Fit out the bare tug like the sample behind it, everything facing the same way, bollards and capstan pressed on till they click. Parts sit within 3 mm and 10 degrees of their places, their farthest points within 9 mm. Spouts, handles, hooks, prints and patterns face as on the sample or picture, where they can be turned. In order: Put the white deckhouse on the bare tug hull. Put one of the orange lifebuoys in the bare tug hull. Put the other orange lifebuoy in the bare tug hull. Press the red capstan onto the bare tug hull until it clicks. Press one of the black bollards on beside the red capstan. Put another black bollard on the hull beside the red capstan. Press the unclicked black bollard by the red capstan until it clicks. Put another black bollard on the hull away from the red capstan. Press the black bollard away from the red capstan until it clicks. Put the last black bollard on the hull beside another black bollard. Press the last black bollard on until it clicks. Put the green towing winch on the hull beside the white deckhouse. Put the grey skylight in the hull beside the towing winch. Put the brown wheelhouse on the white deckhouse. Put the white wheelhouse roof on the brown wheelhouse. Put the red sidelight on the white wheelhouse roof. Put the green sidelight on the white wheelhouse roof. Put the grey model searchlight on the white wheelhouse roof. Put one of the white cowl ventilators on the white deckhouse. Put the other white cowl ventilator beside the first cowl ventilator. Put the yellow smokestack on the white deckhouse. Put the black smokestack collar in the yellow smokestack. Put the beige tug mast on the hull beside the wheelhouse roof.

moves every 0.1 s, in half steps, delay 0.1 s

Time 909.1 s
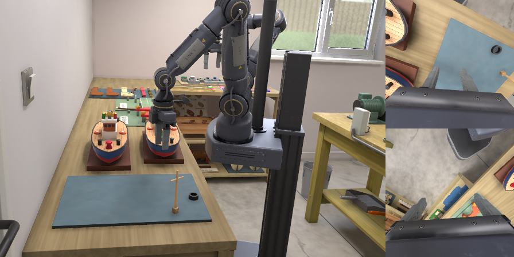C517 R534567748500600500442500419110e603503712 L483613553500600500547500412048e532495562

L571546419500488500500
L570544422499490498500
L572548421497490499500
L567548425498490501500
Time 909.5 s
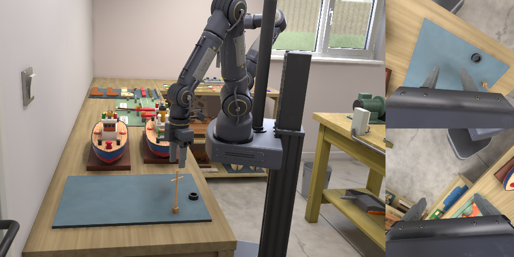C517 R534567748500600500442500419110e603503712 L497623537500600501554501416048e530496560

L560550431498492501500
L551548442500496500500
L536544462
L521534479
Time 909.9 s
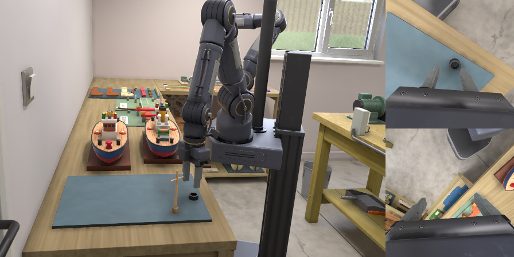C517 R534567748500600500442500419110e603503712 L509634523500600501558501419048e520503550

L510520491
hold
hold
hold
hold
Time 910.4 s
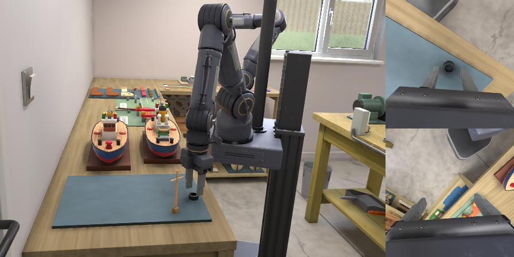C517 R534567748500600500442500419110e603503712 L510637521500600500558500418048e519505548

hold
L499500503
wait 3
L501512502
L501524502500498500500
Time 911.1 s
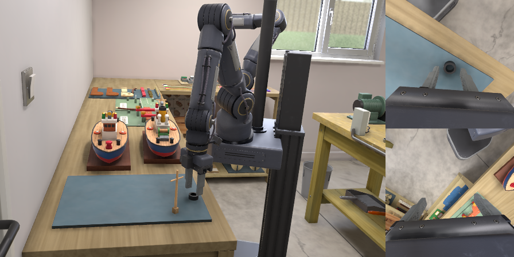C517 R534567748500600500442500419110e603503712 L510637522500600500558500418048e518505547

L502526499
L500518500
L500512500
L500508500
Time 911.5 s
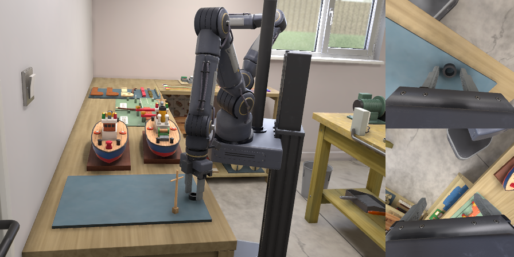C517 R534567748500600500442500419110e603503712 L510641522500600500559500419048e516508545

hold
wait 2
L501498502500500500460
L501498502500500500460
L502500499500500500460
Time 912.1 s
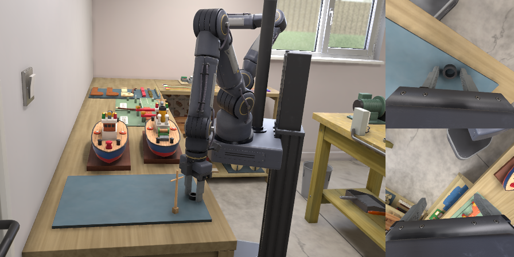C517 R534567748500600500442500419110e603503712 L510642522500600500559500419048e516509544

L502500499
L500500500500500500460
hold
hold
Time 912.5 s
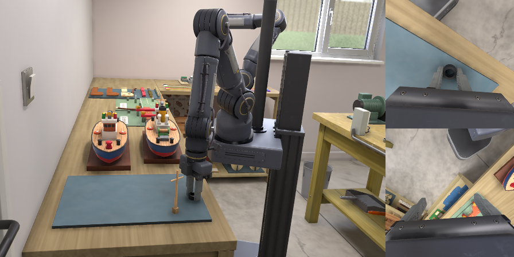C517 R534567748500600500442500419110e603503712 L510642522500600500559500419030e516509544

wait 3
L503480501
L501458502
L494428506
L488410514
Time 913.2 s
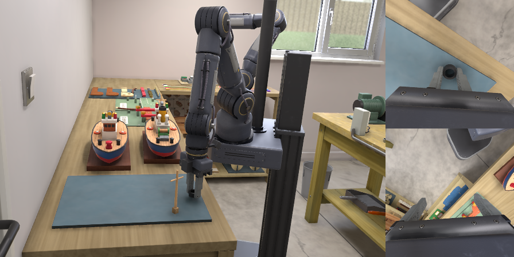C517 R534567748500600500442500419110e603503712 L510639522500600500559500419030e517506547

L477402528500504500500
L468408539500506500500
L455416552499508498500
L446430563499510498500
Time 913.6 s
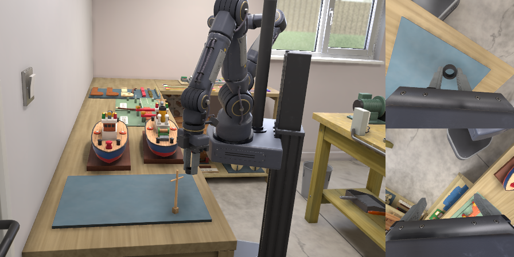C517 R534567748500600500442500419110e603503712 L505620527499600500557500418030e534496558

L435446573500514500500
L428458579502516499500
L428466579502518499500
L427468581500518500500
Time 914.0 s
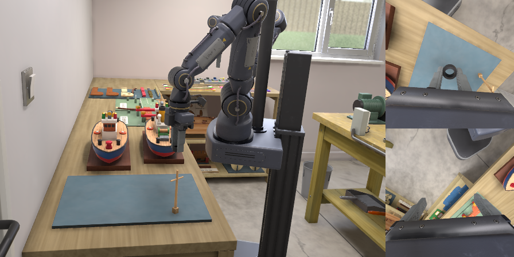C517 R534567748500600500442500419110e603503712 L493608541500600500549499413030e546495559

L429470581501520502500
L429470581503520501500
L429470581503520501500
L429472581500520500500
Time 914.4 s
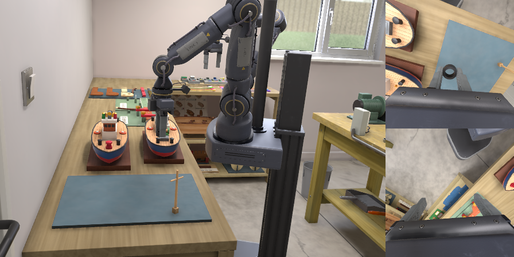C517 R534567748500600500442500419110e603503712 L476601560500600500535500406030e537495560

L429472581500520500500
L429472581502520499500
L427472581503522501500
L429476581501522502500
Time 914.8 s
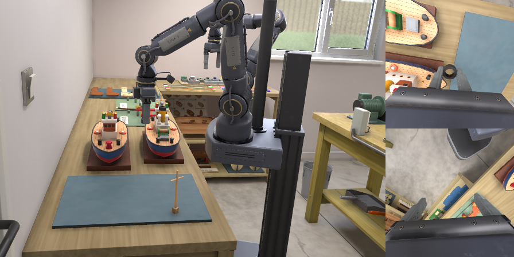C517 R534567748500600500442500419110e603503712 L463596575501600500523500403030e528495564

L427478581501520502500
L429480581500520500500
L427484581500520500500
L429490581501518502500
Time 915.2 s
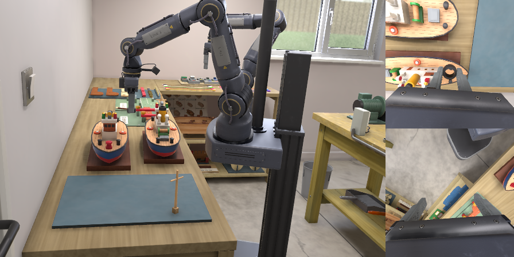C517 R534567749500600500442500419110e603503712 L446591594501600500506500400030e511499574

L429498581501516502500
L429504581501516502500
L436514570500514500500
L447520560500510500500
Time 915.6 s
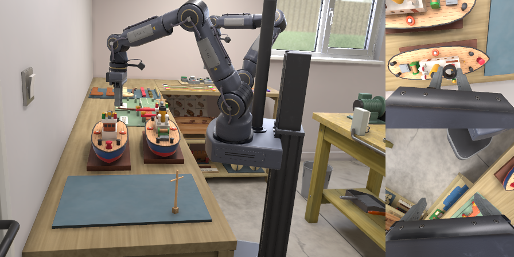C517 R534567749500600500442500419110e603503712 L432591611500600500494500400030e497505584

L465524542501506502500
L482522522
L494514506
L498506501
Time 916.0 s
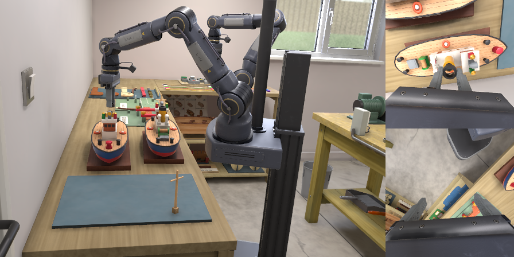C517 R534567749500600500442500419110e603503712 L425595619500600499491499400030e492509589

hold
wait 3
L503498497
L503498495
hold
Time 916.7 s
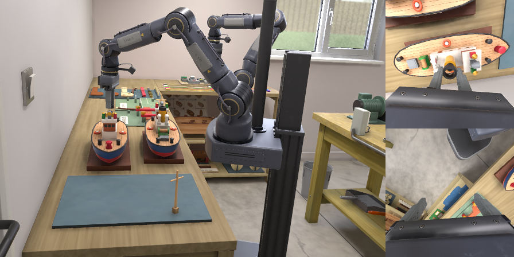C517 R534567749500600500442500419110e603503712 L425596619500600500491500400030e492510589

hold
hold
L502506499
L502514499
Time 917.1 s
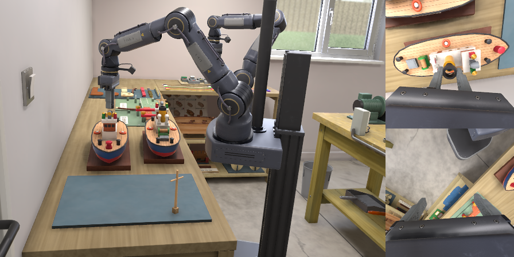C517 R534567749500600500442500419110e603503712 L425596619500600500491500400030e492510589

L502516499
L504514499
L504512499
L501510497502500499500
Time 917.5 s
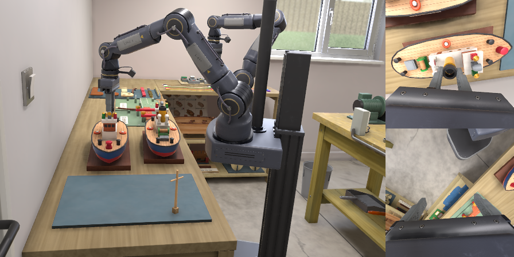C517 R534567749500600500442500419110e603503712 L425600619500600500491500400030e491510589

L501510497
L501514497
L501514497
L501516497
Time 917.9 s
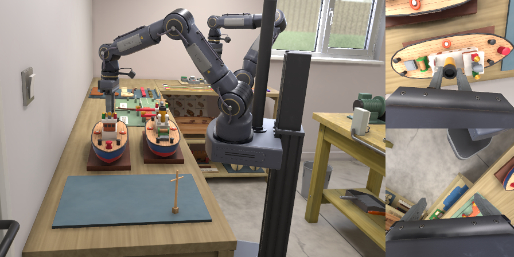C517 R534567749500600500442500419110e603503712 L425600619500600501491501400030e490511589

hold
hold
hold
L503516497
L503518497
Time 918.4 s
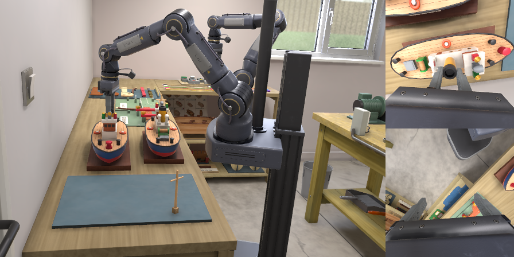C517 R534567749500600500442500419110e603503712 L425601619500600501491501400030e490511589

L501518497
hold
hold
L501508497
L501500497500500500513
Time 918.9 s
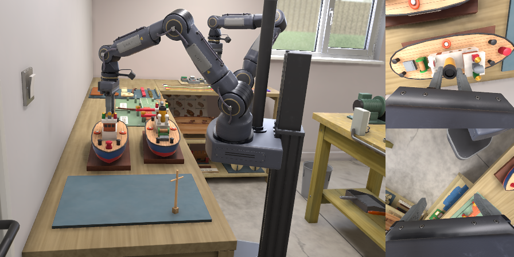C517 R534567749500600500442499419110e603503712 L425602619500600500491500400030e490511589

hold
hold
hold
hold
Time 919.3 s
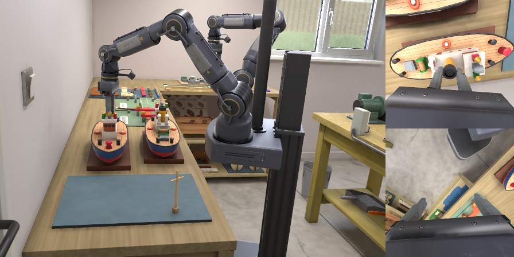C517 R534567749500600500442500419110e603503712 L425602619500600500491500400034e490511589

L504498499
L504494499
L502482499
L503470495
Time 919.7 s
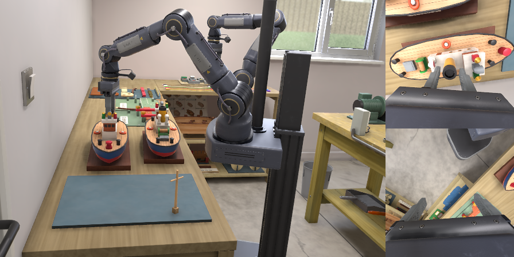C517 R534567749500600500442500419110e603503712 L425601619500600500491500400043e490511589

L515454474500498500500
L531448451500494500488
L546458427500490500500
L556474409499486498500
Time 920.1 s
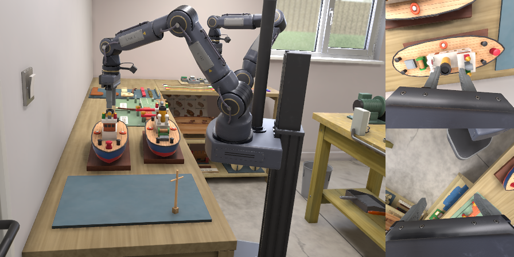C517 R534567749500600500442500419110e603503712 L427593614500600500492500400043e495507585

L556488405499484498500
L558494404500482500500
L558496404500480500500
L560496404500478500500
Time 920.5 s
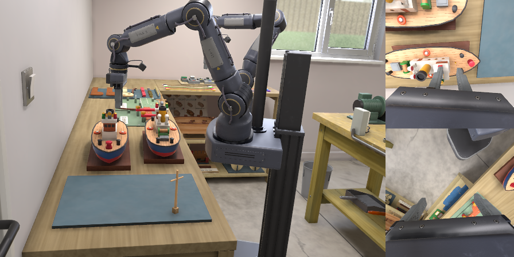C517 R534567749500600500442500419110e603503712 L438590595500600500503500400031e507500575

L560498402500478500500
L560498402500478500500
L558500404497478499500
L558500404497476499500
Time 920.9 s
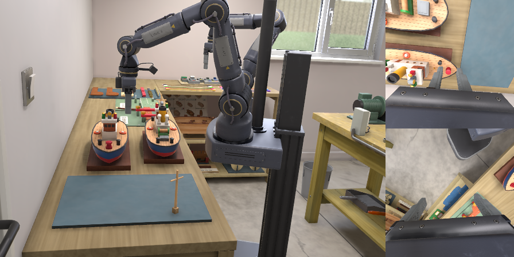C517 R534567749500600500442500419110e603503712 L450590576499600501519501402031e520497566

L559500406500476500500
L560500402500476500500
L558502404500476500500
L558504404499476498500
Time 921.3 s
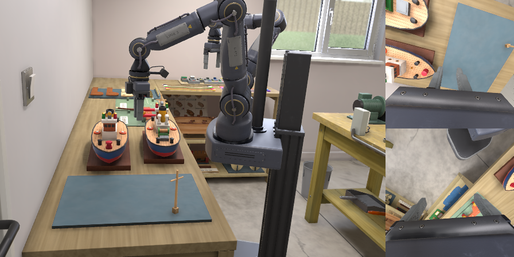C517 R534567748500600500442500419110e603503712 L462590556499600500535500406031e531495561

L558506404499478498500
L558508404500478500500
L558510404500478500500
L557512407498478501500
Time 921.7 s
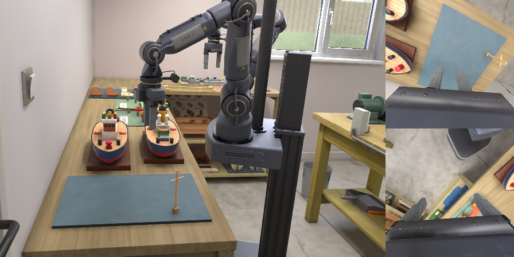C517 R534567748500600500442500419110e603503712 L475591534500600501552501414031e538495559

L556516405497480499500
L556522405500480500500
L555530408500482500500
L554536412500484500500
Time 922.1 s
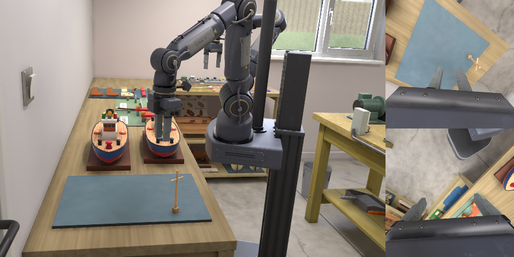C517 R534567748500600500442500419110e603503712 L486595514500600501564501423031e534496558

L547538423497488499500
L539538436497490499500
L527534458
L516530476
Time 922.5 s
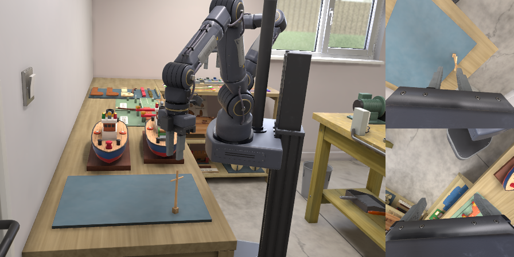C517 R534567748500600500442500419110e603503712 L495603499500600500570500429031e525500554

L507518489
hold
hold
hold
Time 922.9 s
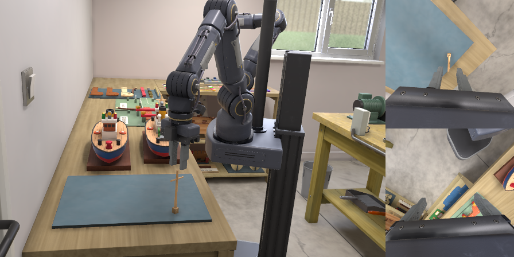C517 R534567748500600500442500419110e603503712 L496606497500600500570500429031e523501553

hold
L501500502
L499500504
hold
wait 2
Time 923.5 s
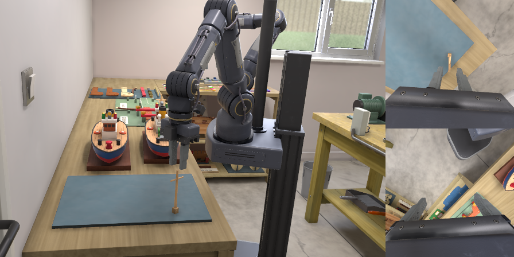C517 R534567748500600500442500419110e603503712 L496607497500600500570500429031e523501553

L501518502
L501538502
L501556502
L502560499
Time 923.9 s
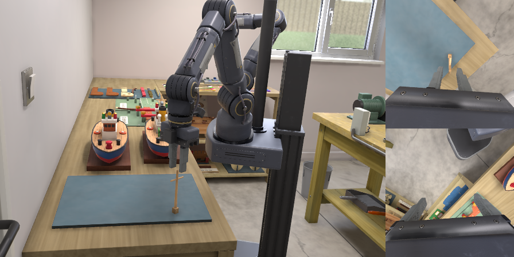C517 R534567748500600500442500419110e603503712 L496610498500600500570500429031e521502552

L502558499
L500550500501500502500
L500538500
L501528502
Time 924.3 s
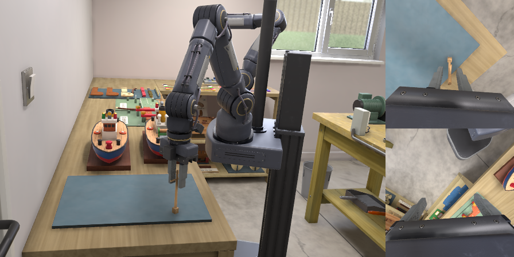C517 R534567748500600500442500419110e603503712 L496622497500600500570500429031e515507548

L503518501
L502510499
hold
hold
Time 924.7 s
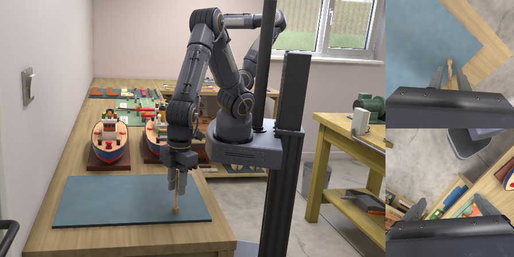C517 R534567748500600500442500419110e603503712 L496627497500600500570500429031e513509546

L501498502500500500469
hold
hold
hold
hold
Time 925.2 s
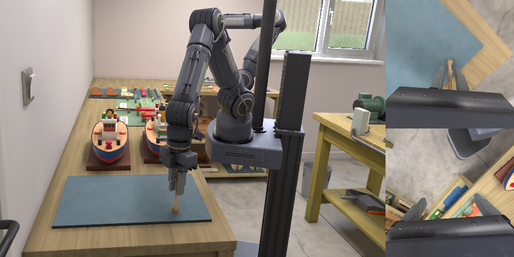C517 R534567748500600500442500419110e603503712 L496627498500600500570500429017e512509546

hold
hold
hold
L500478500
L499458504
